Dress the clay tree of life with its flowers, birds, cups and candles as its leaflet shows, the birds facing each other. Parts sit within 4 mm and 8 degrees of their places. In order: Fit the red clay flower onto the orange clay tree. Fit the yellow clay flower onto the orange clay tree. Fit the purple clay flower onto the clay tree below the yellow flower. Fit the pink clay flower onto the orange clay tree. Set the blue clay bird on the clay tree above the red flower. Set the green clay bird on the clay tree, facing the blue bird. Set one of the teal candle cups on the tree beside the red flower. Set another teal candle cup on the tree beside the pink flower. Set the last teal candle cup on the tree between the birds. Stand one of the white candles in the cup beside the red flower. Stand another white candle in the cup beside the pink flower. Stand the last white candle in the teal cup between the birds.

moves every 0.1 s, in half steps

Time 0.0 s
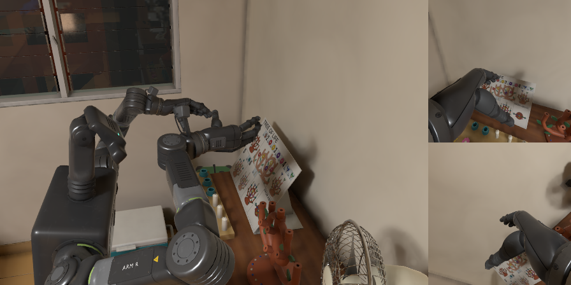C530 R514612482531494595595506469096t515488623i521606624m504606625r487607622l472604602e492629371 L487645539569565470439531427096t515512623i521394624m504394625r487393622l472396602e403674583

R499498499 L499498499
R497494497 L497494497
R495484497e505502506 L497482497e499488499
R493468495501500499500e508498509 L495468497501500499500e496474498
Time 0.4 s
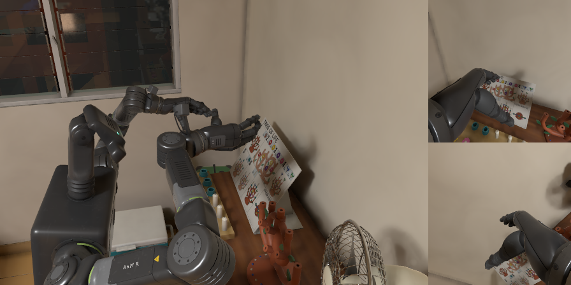C530 R513611482531494595595506469096t515488623i521606624m504606625r487607622l472604602e492629372 L487644539569566470439531427096t515512623i521394624m504394625r487393622l472396602e402673583

R495456497e505486509 L495456497e490462498
R495450497e498474507 L495450497e487452498
R496440498e495468507 L497440497e483436499
R497440497500500500500e495468507 L499440496e482432497
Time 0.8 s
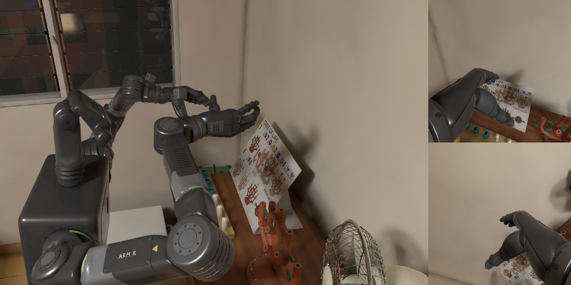C530 R512601482531493595595505469096t515488623i521606624m504606625r487607622l472604602e492624373 L486634539570565470439532428096t515512623i521394624m504394625r487393622l472396602e400663582

R502442496e494466505 L500442497e482436497
R502448496e494464502 L501446499e485444498
R501450499e494464505 L501448499e486446496
R501452499e494464505 L500452497e486446499
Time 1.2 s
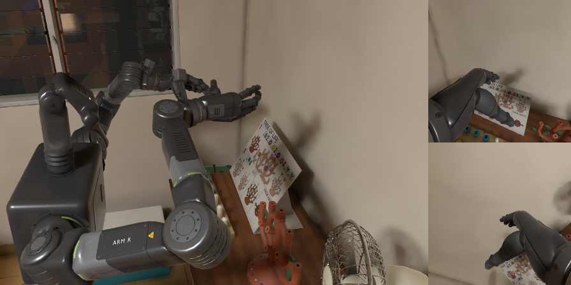C530 R512590482531494595595505469096t515488623i521606624m504606625r487607622l472604602e491617373 L486623539570565470439532428096t515512623i521394624m504394625r487393622l472396602e396649582

R501456499e496466504 L500456497e487450498
R502458496e497468503 L502456496e490452498
R502454496e497464503 L503452497e490448498
R503452497e496462504 L503448497e489444499
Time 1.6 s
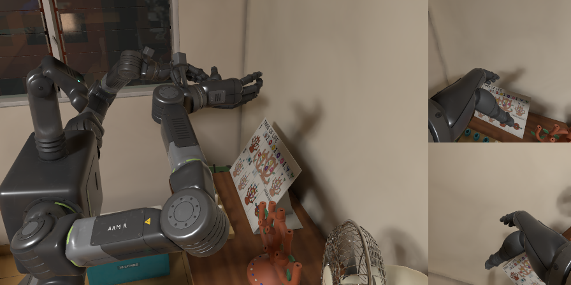C530 R513580482531494595595505469096t515488623i521606624m504606625r487607622l472604602e490610374 L486613539570565470439532428096t515512623i521394624m504394625r487393622l472396602e394638582

R503454497e497466505 L501454499e490450498
R503462497e500472506 L500460497e493458498
R500462497e501472504 L502464496e494460500
R501458499e501468507 L503458497e496454498
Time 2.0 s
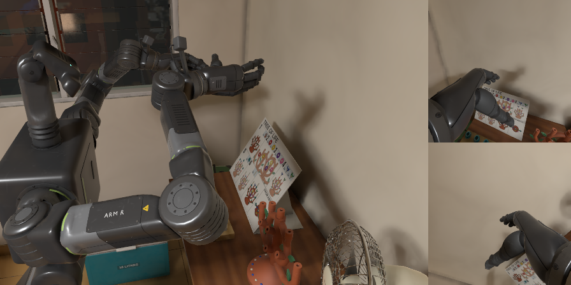C530 R513572482531494595595505469096t515488623i521606624m504606625r487607622l472604602e489604374 L486605539570565470439532428096t515512623i521394624m504394625r487393622l472396602e392628581

R503460497e502470506 L501460499e500462500
R503470497e504478504 L501466499e508476501
R500480497e505492506 L502480496e510490502
R500494497e504502507 L502490496499500501500
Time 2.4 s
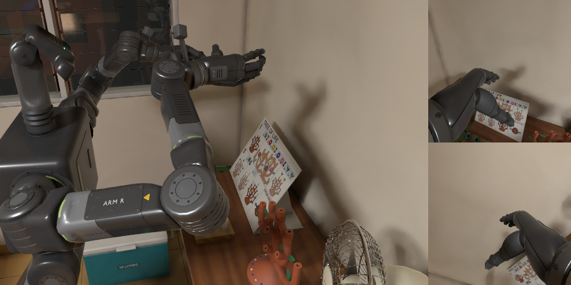C530 R513567482531494595595505469096t515488623i521606624m504606625r487607622l472604602e490600375 L487600539570565470439532428096t515512623i521394624m504394625r487393622l472396602e393622581

Re502506506
L499496499500500500500
hold
hold
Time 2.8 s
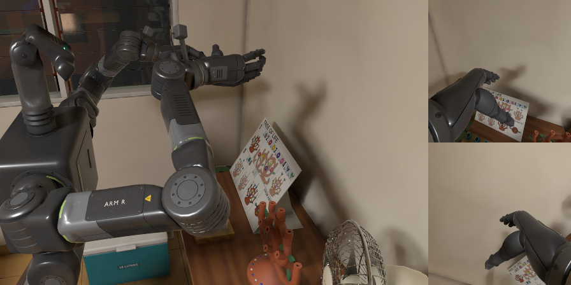C530 R513567482531494595595505469096t515488623i521606624m504606625r487607622l472604602e490601376 L487600539569565470439531427096t515512623i521394624m504394625r487393622l472396602e393622581

hold
B500503503
B500511508
R500498500499500501500 B499520515
R498498510499500501500 B498529521
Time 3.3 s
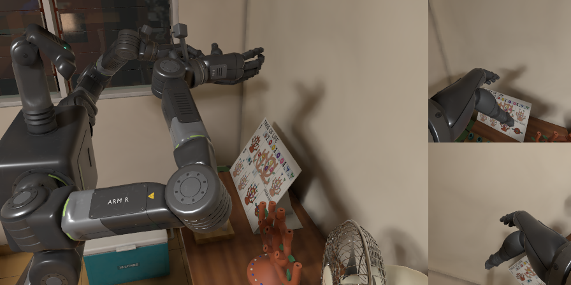C530 R512567487529494595596506471096t515488623i521606624m504606625r487607622l472604602e491600382 L484599543570566472440532426096t515512623i521394624m504394625r487393622l472396602e389622585

B498537527
R494498508 B498545533
B497550538
B496554541
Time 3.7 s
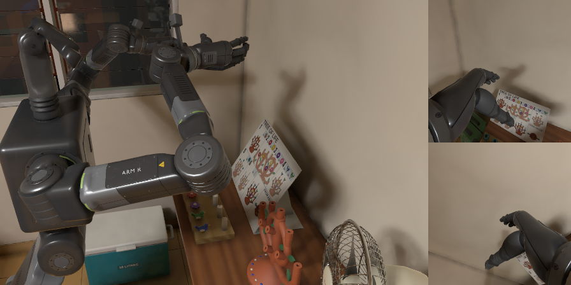C530 R504567515520494598598506480096t515488623i521606624m504606625r487607622l472604602e493600408 L471600569572566478447531421096t515512623i521394624m504394625r487393622l472396602e373622601

B496557543
B496558544
B496558544
B496558543
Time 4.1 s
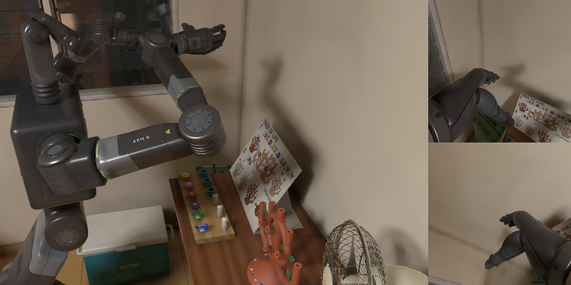C530 R489567552508494600600506493096t515488623i521606624m504606625r487607622l472604602e491600443 L449600601574565487458531415096t515512623i521394624m504394625r487393622l472396602e348622619

B497554540
B497549537
B497542532
B498536527
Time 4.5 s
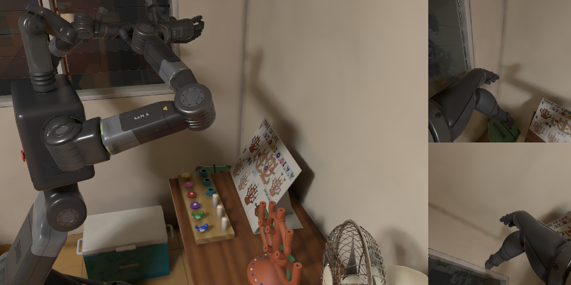C530 R472567582497494600600506503096t515488623i521606624m504606625r487607622l472604602e487601472 L427600626576565495467531411096t515512623i521394624m504394625r487393622l472396602e324621632

B499528521
B499519514
B499510507
hold
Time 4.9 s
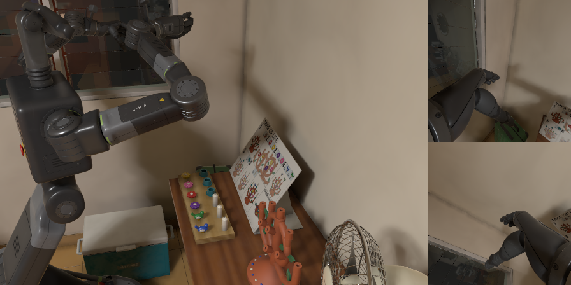C530 R464567593493494600600506508096t515488623i521606624m504606625r487607622l472604602e484601485 L417600635576565498471531409096t515512623i521394624m504394625r487393622l472396602e313621637

hold
hold
hold
hold
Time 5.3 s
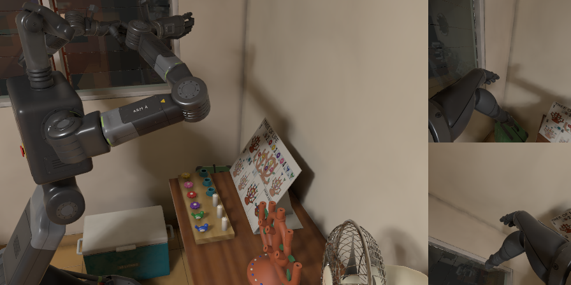C530 R464567591493494600600506508096t515488623i521606624m504606625r487607622l472604602e484600485 L418600634575566499471531410096t515512623i521394624m504394625r487393622l472396602e314622637

hold
hold
hold
hold
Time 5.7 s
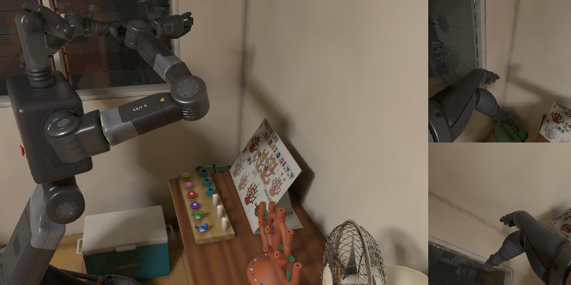C530 R464567593493494600600506508096t515488623i521606624m504606625r487607622l472604602e483600485 L417600635576565499471531409096t515512623i521394624m504394625r487393622l472396602e314622637

hold
hold
Rm500498500
Ri498500500m500481499r500489501l500498501
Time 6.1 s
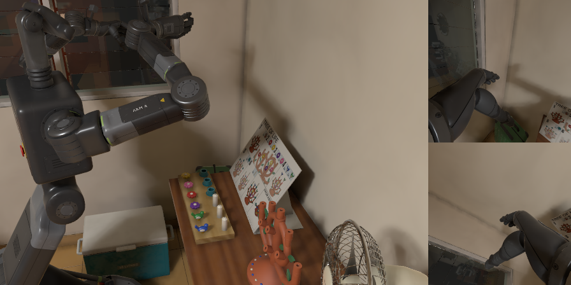C530 R464567592492494600600506508096t515488623i521606624m504606625r487607622l472604602e483600485 L417600635576565499471531409096t515512623i521394624m504394625r487393622l472396602e314622637

Ri496500500m500456485r500458494l502476507
Ri495500500m502445462r502437467l506446496
Rm502459456r503449448l507439468
Ri498500500m502482469l505461455
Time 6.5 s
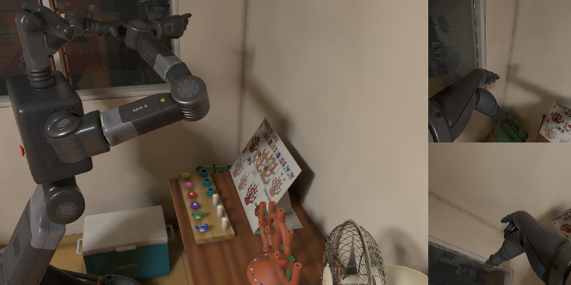C530 R464567592492494600600506508076t515488623i517605624m505553599r488550603l476562606e483600485 L417600635576565499471531409096t515512623i521394624m504394625r487393622l472396602e314622637

Rl501489465
Rm500499494r500500495l500501484
Rm500500495r500501495l500501494
R500500497
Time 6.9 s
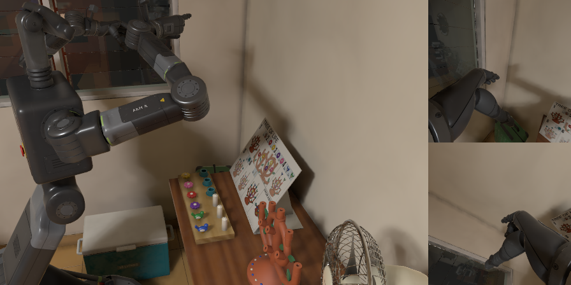C530 R464567592492494600600506508072t515488623i515605624m506543576r490540569l478539561e483600485 L417600635576565499471531409096t515512623i521394624m504394625r487393622l472396602e314622637

R497506500500496503500m500500499r500500498
R491516505497490508500r500500499
R484526512495484512500e503512503
R475538517495478518500e504518502
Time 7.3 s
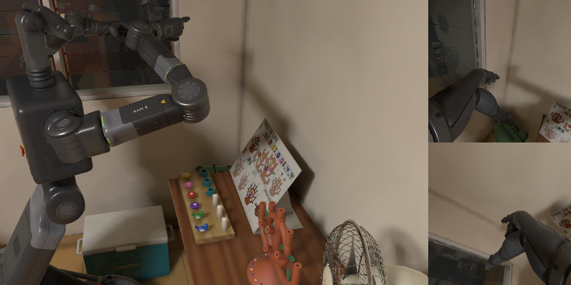C530 R462569593489495599599509512072t515488623i515606624m506543574r490540567l478539560e484602485 L417600635576565499471531409096t515512623i521394624m504394625r487393622l472396602e314622637

R465548520493470525500e506524500
R456556520492464534500e506528500
R445558516493460541500e507534499
R434562513494454548500e507542499
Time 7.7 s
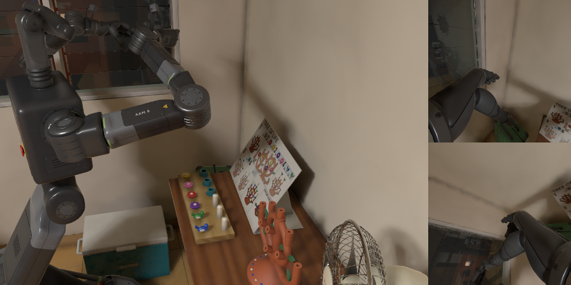C530 R454579598469496595591529531072t515488623i515606624m506543575r490540566l478539560e485608486 L417600635576565499471531409096t515512623i521394624m504394625r487393622l472396602e314622637

R426556507495450555500e507548499
R421546498497448564500e504548499
R423532488498448571500e504548496
R426518480501448582500e505558493
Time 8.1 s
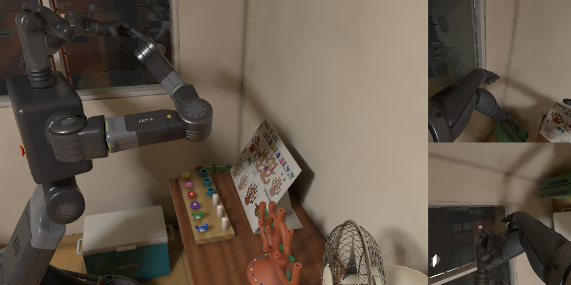C530 R436590598441477578551564558072t515488623i515606624m506543575r490540566l478539560e486617485 L417600635576565499471531409096t515512623i521394624m504394625r487393622l472396602e314622637

R438500472503450591500e502560493
R458484468507456598500e499564493
R484472466509460607500e498566489
R513466467508466615500e495570488
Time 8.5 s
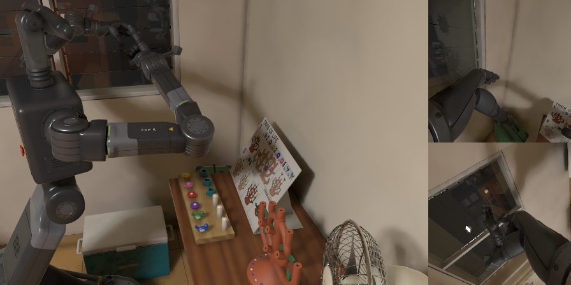C530 R427587592450436558483574566072t515488623i515606624m506543575r490540566l478539560e486630483 L417600635576565499471531409096t515512623i521394624m504394625r487393622l472396602e314622637

R546468470507474619500e491572487
R576478478505484621500e488574487
R606500484502492623500e484574488
R629530492499500626500e481576485
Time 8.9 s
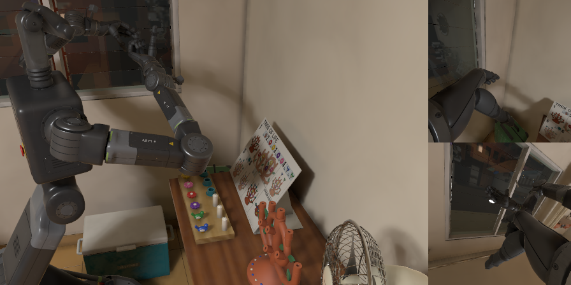C530 R443582588508416553428532561072t515488623i515606624m506543575r490540566l478539560e485643480 L417600635576565499471531409096t515512623i521394624m504394625r487393622l472396602e314622637

R642562495496506626500
R643598496492514624500
R635634496484520621500
R620664490477524616500
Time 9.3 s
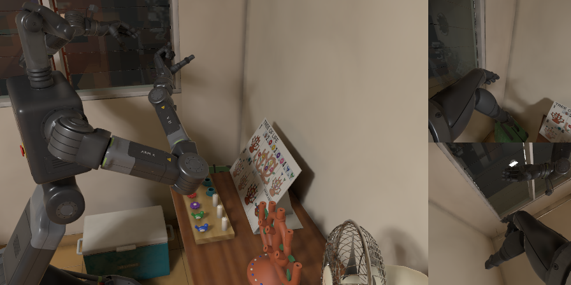C530 R473601588571454554431473567072t515488623i515606624m506543575r490540566l478539560e480656476 L417600635576565499471531409096t515512623i521394624m504394625r487393622l472396602e314622638

R595686483473526609500
R568698472470528602500
R538698461465526593500
R514694453461526585500e477538480
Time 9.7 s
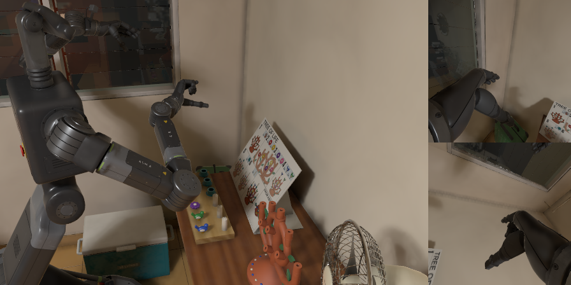C530 R488642583588523542472454584072t515488623i515606624m506543575r490540566l478539560e474667472 L417600635576565499471531409096t515512623i521394624m504394625r487393622l472396602e314622638

R492684446460524578500e478532482
R477664440460522567500
R464642438462518560500
R458622438464516550500
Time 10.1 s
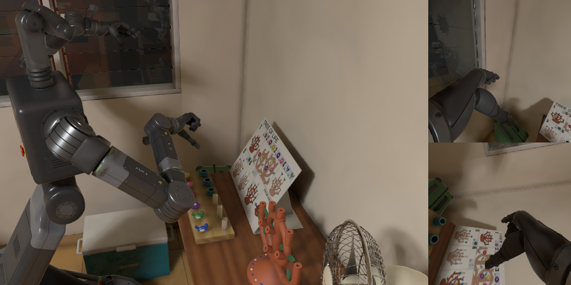C530 R485674572573566520501470595072t515488623i515606624m506543575r490540566l478539560e470674467 L417600635576565499471531409096t515512623i521394624m504394625r487393622l472396602e314622638

R458596444468512542500
R461576449472510535500
R467556460478508527500
R475540469485506519500
